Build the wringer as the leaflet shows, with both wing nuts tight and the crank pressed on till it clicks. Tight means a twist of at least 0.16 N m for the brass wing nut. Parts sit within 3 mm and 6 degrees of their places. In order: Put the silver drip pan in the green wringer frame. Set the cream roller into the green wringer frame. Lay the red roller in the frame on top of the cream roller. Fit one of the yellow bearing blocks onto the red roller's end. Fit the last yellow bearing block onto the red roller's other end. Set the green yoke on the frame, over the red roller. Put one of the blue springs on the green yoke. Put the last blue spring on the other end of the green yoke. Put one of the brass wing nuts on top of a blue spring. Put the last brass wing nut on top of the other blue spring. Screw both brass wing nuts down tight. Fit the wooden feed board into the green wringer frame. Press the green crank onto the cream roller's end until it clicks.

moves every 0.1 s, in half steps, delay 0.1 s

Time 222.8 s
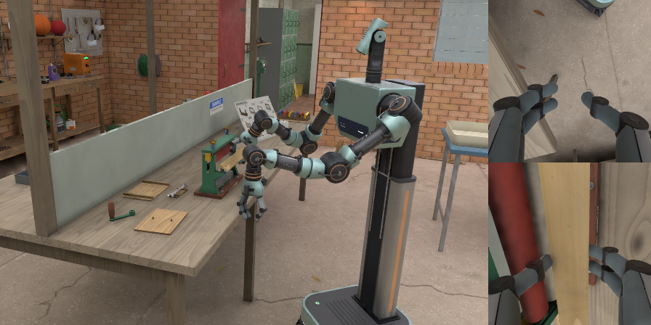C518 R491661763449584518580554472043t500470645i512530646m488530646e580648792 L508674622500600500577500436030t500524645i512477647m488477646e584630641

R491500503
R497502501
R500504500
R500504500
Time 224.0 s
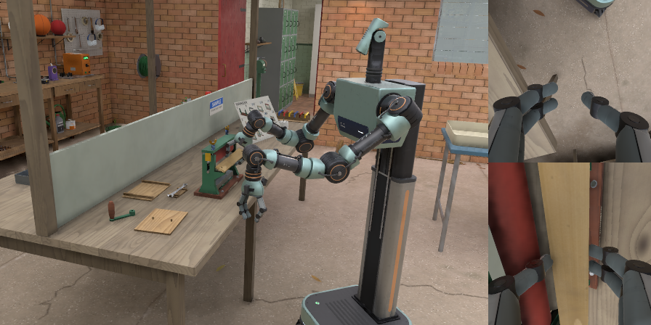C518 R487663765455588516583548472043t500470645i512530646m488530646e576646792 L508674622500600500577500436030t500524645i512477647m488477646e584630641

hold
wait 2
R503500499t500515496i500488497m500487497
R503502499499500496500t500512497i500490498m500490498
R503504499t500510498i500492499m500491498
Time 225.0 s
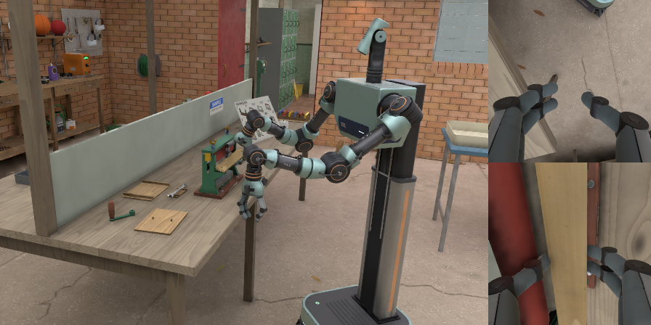C518 R488664765457589515584545471044t500467645i512528646m488528646e575645792 L508674622500600500577500436030t500524645i512477647m488477646e584630641

R500516500t500509499m500498500
R504510499i500498500m500498500
Rt500502500i500502501m500503501
hold
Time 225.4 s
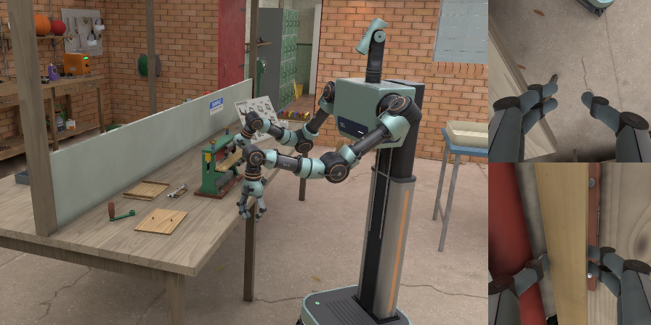C518 R487666765458589515585545471041t500468646i512526646m488526646e575646792 L508674622500600500577500436030t500524645i512477647m488477646e584630641

hold
Rt500505499
Rt500506499
hold
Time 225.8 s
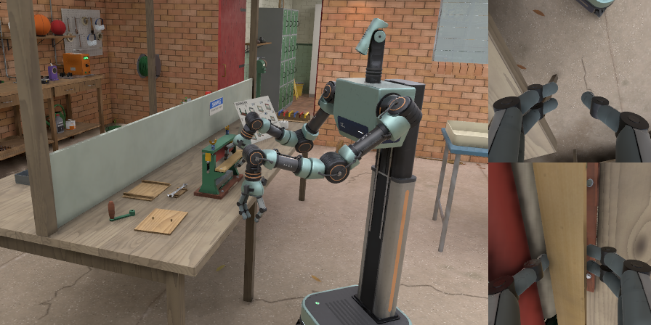C518 R487667765459590515585544471045t500466646i512528647m488529647e575646792 L508674622500600500577500436030t500524645i512477647m488477646e584630641

Rt500507499
Rt500508498
hold
Rt500505498i500504500m500503500
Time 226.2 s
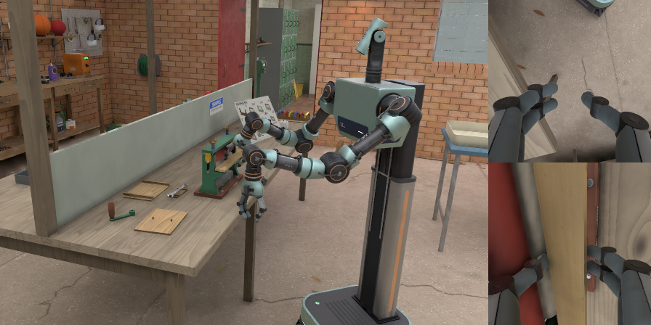C518 R487667765459590515585544471044t500467646i512528647m488529647e575646792 L508674622500600500577500436030t500524645i512477647m488477646e584630641

Rt500503498i500506500m500505500
Rt500502498
hold
Rt500503499
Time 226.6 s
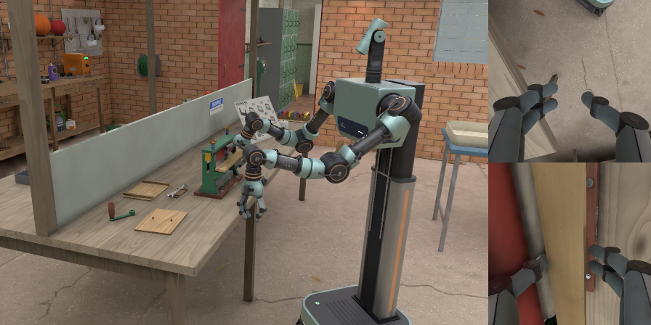C518 R487667765459590515585544471050t500466645i512533647m488533647e575646792 L508674622500600500577500436030t500524645i512477647m488477646e584630641

hold
R505496497
R507496498
hold
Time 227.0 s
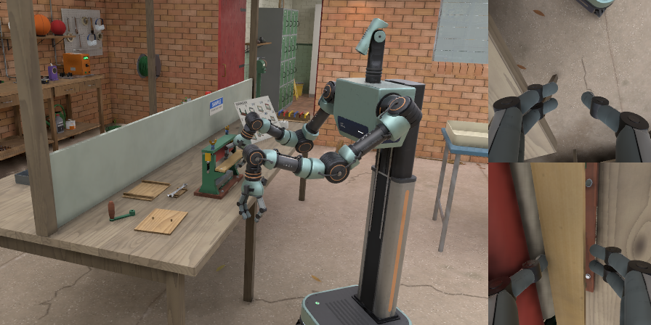C518 R487667765459590515585544471052t500465645i512534647m488533647e575646791 L508674622500600500577500436030t500524645i512477647m488477646e584630641

R507494498t500504500
R509494499
hold
R507498498t500506499
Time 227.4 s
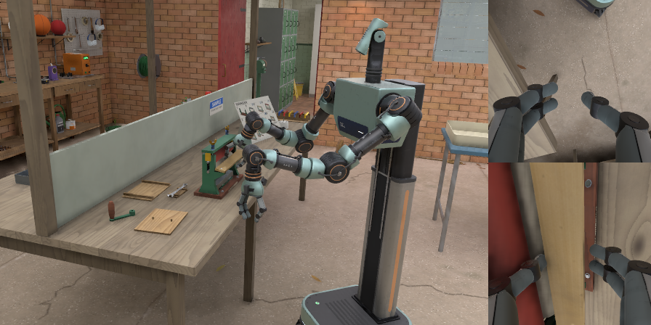C518 R487666765459590514585544471053t500463645i512534647m488534647e576646792 L508674622500600500577500436030t500524645i512477647m488477646e584630641

hold
Rt500507499
hold
R507496498t500508499
Rt500505499i500503500m500504500
Rt500502500i500506500m500506500
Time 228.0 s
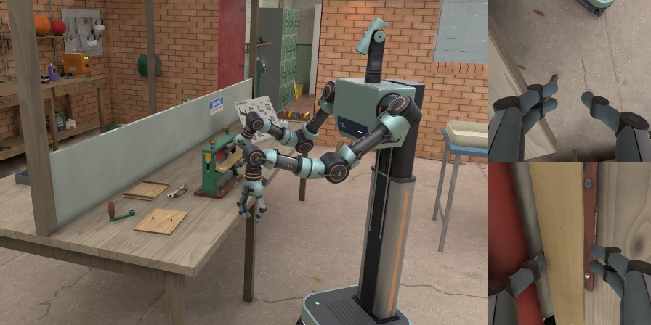C518 R488666765459590515585544471053t500463646i512534647m488534647e576646792 L508674622500600500577500436030t500524645i512477647m488477646e584630641

Rt500501500i500505500
hold
Rt500501499
Rt500501499
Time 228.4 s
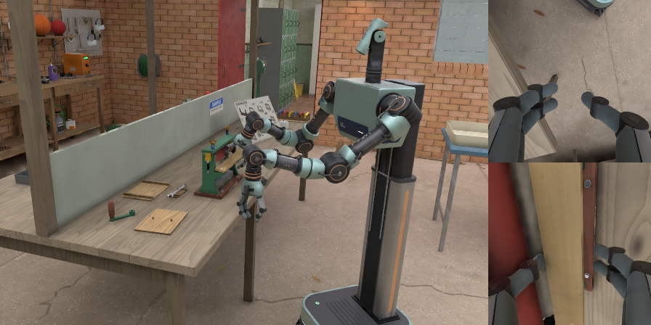C518 R488666765459590514585544471060t500462646i512539647m488539647e576646792 L508674622500600500577500436030t500524645i512477647m488477646e584630641

Rt500501499
R503498499
hold
R503500499t500501500
hold
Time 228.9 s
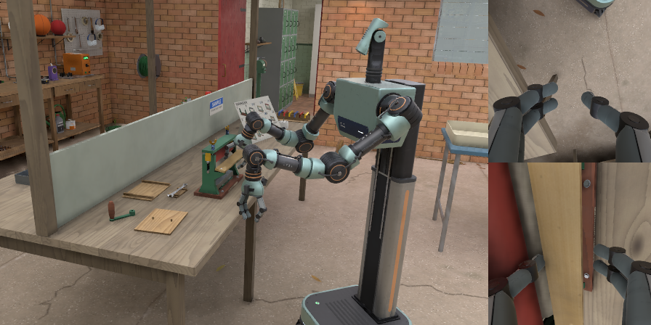C518 R488667765459590514585543471062t500460645i512539647m488539647e576646792 L508674622500600500577500436030t500524645i512477647m488477646e584630641

R503500499
R502500501t500501500
hold
hold
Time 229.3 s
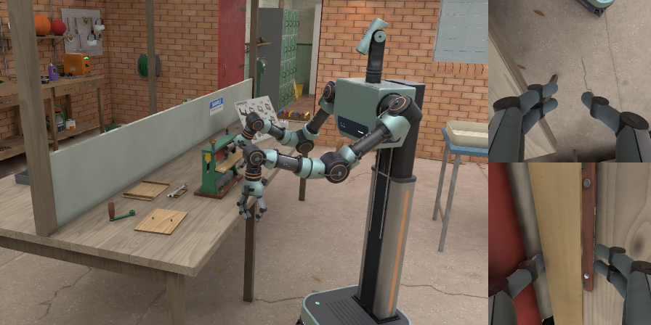C518 R488667765459590514585544471062t500460645i512539647m488539647e576646792 L508674622500600500577500436030t500524645i512477647m488477646e584630641

hold
R503498499
hold
Rt500500501
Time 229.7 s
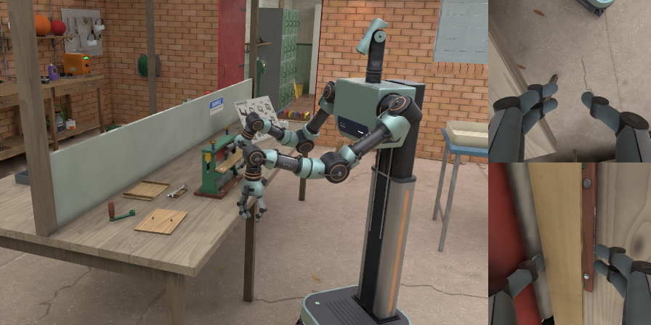C518 R488667765459590515585544471062t500460645i512539647m488539647e576646792 L508674622500600500577500436030t500524645i512477647m488477646e584630641

hold
hold
hold
Rt500499499
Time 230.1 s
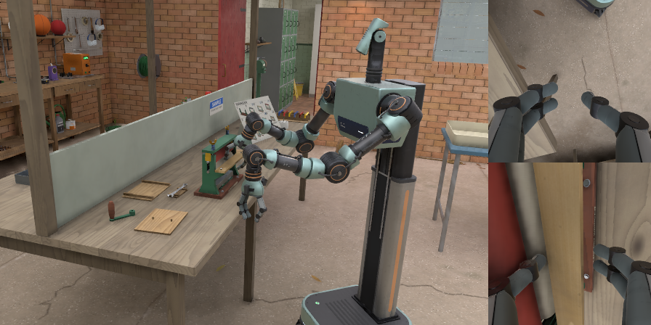C518 R488667765459590514585544471062t500460646i512539647m488539647e576646791 L508674622500600500577500436030t500524645i512477647m488477646e584630641

R511494499499500510500t500507499i500493500m500493500
R533484496502500534500t500512500i500488500m500488500
R554474494502500553500t500512500i500488500m500488500
R568464498502500559500t500501500i500498500m500499500
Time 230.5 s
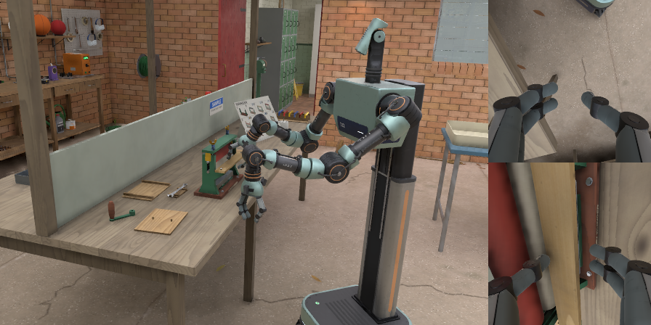C518 R492665764444582515577557471046t500468646i512532647m488532647e582647795 L508674622501600500577500436030t500524645i512477647m488477646e584630641

R560468502502500549500t500505499i500495499m500496499
R532482499500500525500t500504500i500495500m500495500
Rt500505499i500496499m500496499
Rt500501500i500499500m500499500
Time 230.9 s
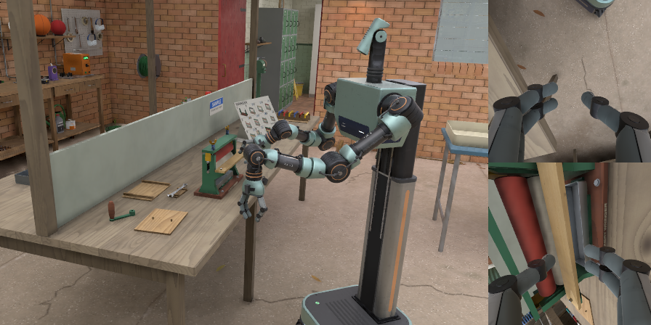C518 R501660764424563515558577472035t500473645i512526647m488526646e603646804 L508674622500600500577500436030t500524645i512477647m488477646e584630641

R500500500t500502500i500499500m500499500
Rt500501500 B500502500
Rt500502500 B497511501
Rt500500501m500499500 B493525503
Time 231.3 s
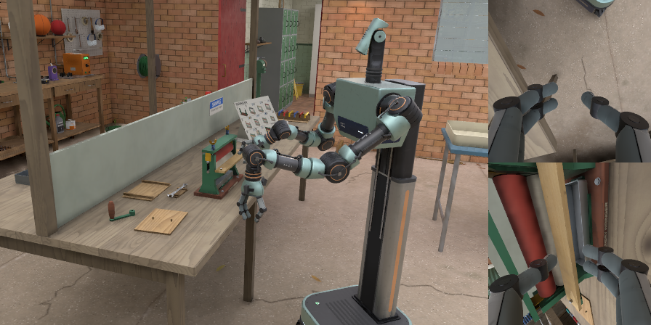C518 R500660764424563515558576472032t500475645i512524646m488525646e603646804 L508674622500600500577499436030t500524645i512477647m488477646e584630640

B489539504
Rt500499500 B487549505
B485554506
B484556506
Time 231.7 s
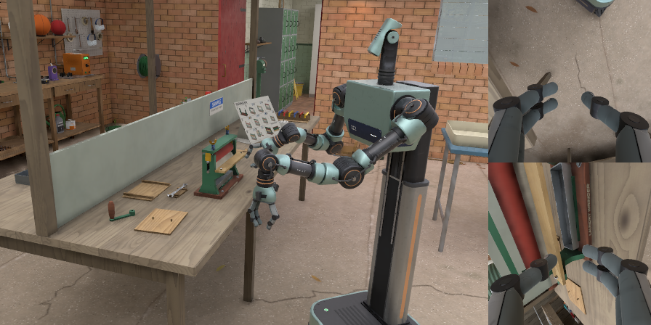C518 R511660746424563515558577473032t500475646i512524646m488524646e612646790 L520674604500600500577500437030t500524645i512477647m488477646e594630627

B485552506
B488544505
B491532504
R499500504500500500500 B495517502
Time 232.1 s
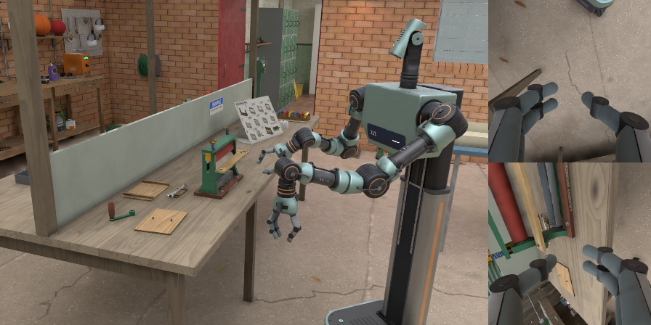C518 R523659725423563514559577474032t500475645i512524646m488524646e624646770 L535674584500600500578500438030t500524645i512477647m488477646e609630607

B500505501
B508497503
B517494507
B527493510
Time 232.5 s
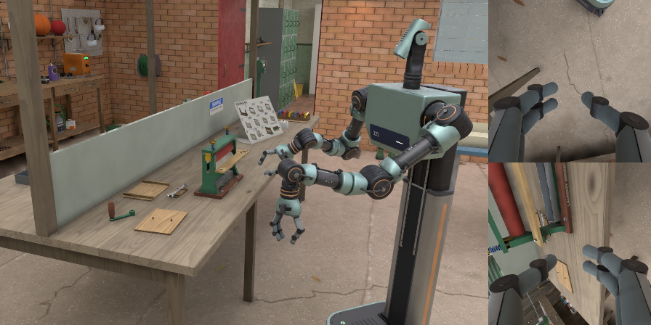C518 R522660723423563513559577474032t500475645i512524646m488524646e624646766 L535673581500600500579500439030t500524645i512477647m488477646e611630602

B535493513
B542492516
B549490519
B555488522
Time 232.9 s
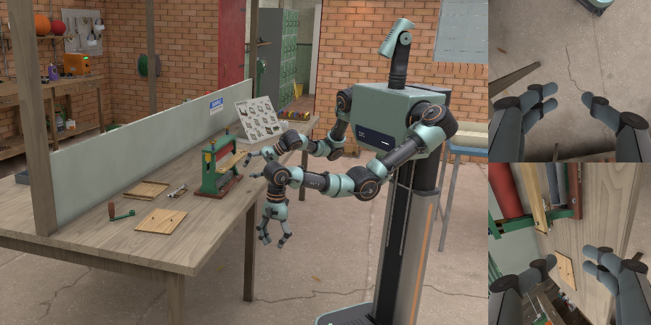C518 R504660713423563509560577477032t500475645i512524646m488524646e606646762 L523674572500600500582500442030t500524645i512477647m488477646e599630598

B559486524
B562486525
B564486525
B564486525
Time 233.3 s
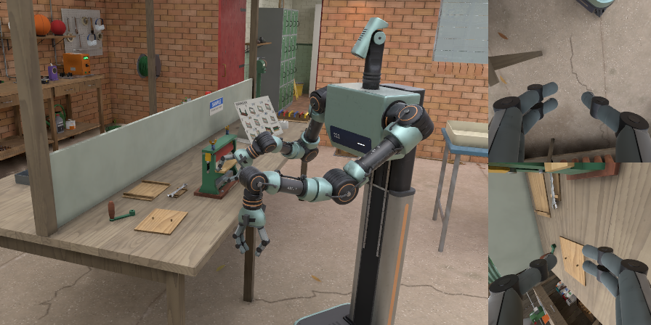C518 R478660699423563504561577481032t500475645i512524646m488524646e574646753 L506674560500600500585500448030t500524645i512477647m488477646e578630589

B565486526
B562486525
B559487523
B555488521
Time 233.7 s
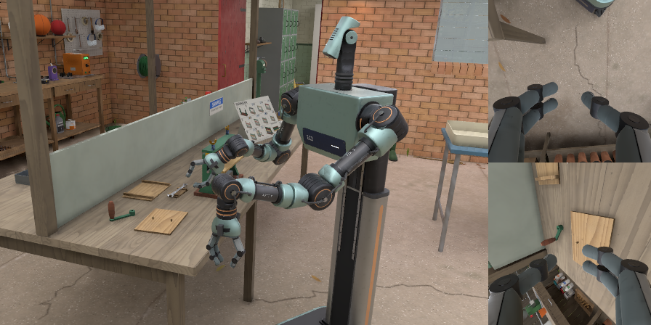C518 R445660677423563498563577486032t500475645i512524646m488524646e540646741 L485674540500600500589500455030t500524645i512477647m488477646e557630577

B548489519
B542490517
B535492514
B525494510
